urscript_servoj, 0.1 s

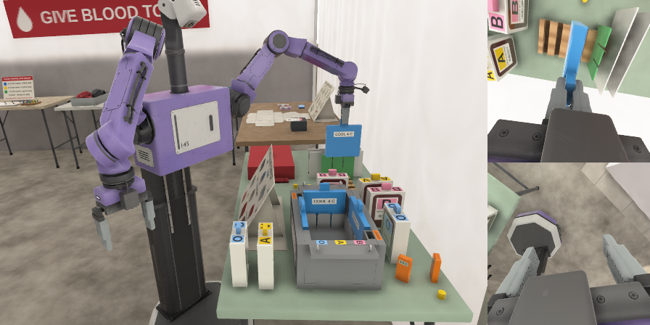R joints 157 -14 -37 124 48 -58 -39, 374 -405 324, 0 0 -100, 0 -100 0, 94. L joints 170 37 -49 83 4 -74 -169, 324 677 346, 0 -1 -100, -65 76 -1, 12. Torso joints 780. Base. Camera 1016 -672 724, -66 66 -36, 72 69 -5
servoj([2.7417, -0.2423, -0.6497, 2.1640, 0.8412, -1.0135, -0.6805]) # right
rq_move(0) # right
servoj([2.9644, 0.6460, -0.8555, 1.4536, 0.0727, -1.2836, -2.9435]) # left
rq_move(224) # left
set_torso([0.780])
set_base([0.000, 0.000, 0.0000])

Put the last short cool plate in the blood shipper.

servoj([2.7393, -0.2386, -0.6509, 2.1618, 0.8409, -1.0131, -0.6823]) # right
servoj([2.9636, 0.5265, -0.8279, 1.5086, 0.1490, -1.3304, -2.8996]) # left
rq_move(255) # left
set_base([0.000, 0.000, -0.0002])
